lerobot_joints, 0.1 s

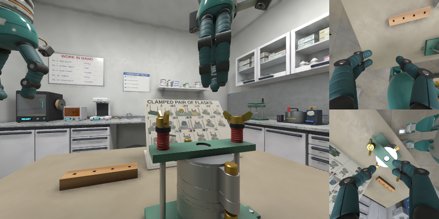R joints 131 41 -79 94 -61 92 86, 407 19 268, 0 1 -100, -100 9 0, 36, tips 0 -27 146, 12 26 147, -12 26 147. L joints 99 121 -59 129 -58 99 -34, 281 390 251, 0 0 -100, 35 -94 0, 53, tips 0 36 145, 12 -35 146, -12 -34 146. Torso joints 450. Base. Head 21 0. Camera 190 32 215, 93 36 0, 36 -93 0
{"right_j1.pos": 131.2, "right_j2.pos": 41.4, "right_j3.pos": -79.2, "right_j4.pos": 93.6, "right_j5.pos": -61.3, "right_j6.pos": 91.5, "right_j7.pos": 86.5, "right_grip.pos": 28, "right_thumb_x.pos": 0.0, "right_thumb_y.pos": -27.0, "right_thumb_z.pos": 145.8, "right_index_x.pos": 11.5, "right_index_y.pos": 26.3, "right_index_z.pos": 146.8, "right_middle_x.pos": -11.5, "right_middle_y.pos": 25.8, "right_middle_z.pos": 147.0, "left_j1.pos": 99.4, "left_j2.pos": 121.5, "left_j3.pos": -59.0, "left_j4.pos": 128.5, "left_j5.pos": -58.5, "left_j6.pos": 99.2, "left_j7.pos": -33.9, "left_grip.pos": 42, "left_thumb_x.pos": 0.0, "left_thumb_y.pos": 35.5, "left_thumb_z.pos": 144.8, "left_index_x.pos": 11.5, "left_index_y.pos": -34.7, "left_index_z.pos": 146.4, "left_middle_x.pos": -11.5, "left_middle_y.pos": -34.3, "left_middle_z.pos": 146.2, "t1.pos": 450.3, "forward.pos": 0.0, "left.pos": 0.0, "turn_left.pos": 0.0, "pan.pos": 20.9, "tilt.pos": 0.1}

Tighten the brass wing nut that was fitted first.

{"right_j1.pos": 129.7, "right_j2.pos": 38.5, "right_j3.pos": -75.7, "right_j4.pos": 93.3, "right_j5.pos": -63.0, "right_j6.pos": 93.3, "right_j7.pos": 68.8, "right_grip.pos": 28, "right_thumb_x.pos": 0.0, "right_thumb_y.pos": -26.9, "right_thumb_z.pos": 145.8, "right_index_x.pos": 11.5, "right_index_y.pos": 26.2, "right_index_z.pos": 146.9, "right_middle_x.pos": -11.5, "right_middle_y.pos": 25.8, "right_middle_z.pos": 147.2, "left_j1.pos": 99.4, "left_j2.pos": 121.5, "left_j3.pos": -59.1, "left_j4.pos": 128.5, "left_j5.pos": -58.5, "left_j6.pos": 99.2, "left_j7.pos": -33.9, "left_grip.pos": 42, "left_thumb_x.pos": 0.0, "left_thumb_y.pos": 35.6, "left_thumb_z.pos": 144.8, "left_index_x.pos": 11.5, "left_index_y.pos": -35.1, "left_index_z.pos": 146.4, "left_middle_x.pos": -11.5, "left_middle_y.pos": -34.5, "left_middle_z.pos": 146.2, "t1.pos": 450.3, "forward.pos": -0.1, "left.pos": 0.0, "turn_left.pos": 0.0, "pan.pos": 20.9, "tilt.pos": 0.1}
